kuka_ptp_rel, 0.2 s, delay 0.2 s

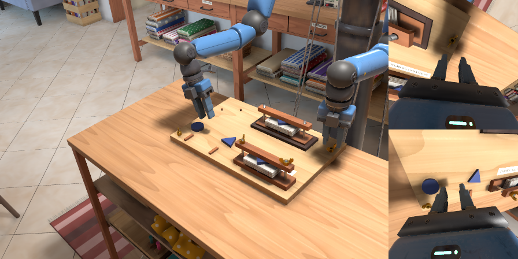R joints 7 18 78 19 -98 -12, 543 -199 99, 0 32 -95, -14 94 32, 30. L joints -2 -4 107 0 -102 15, 412 203 90, 2 0 -100, -22 98 0, 30. Torso joints 816. Base. Camera 1324 639 837, -53 -62 -57, -71 70 -10

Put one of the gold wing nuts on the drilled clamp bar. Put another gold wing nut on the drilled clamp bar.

R: PTP_REL {A1 -0.40, A2 5.78, A3 -10.54, A4 -7.15, A5 5.37, A6 -17.91}
L: PTP_REL {A1 -0.92, A2 -0.86, A3 -0.01, A4 0.10, A5 0.47, A6 -6.74}
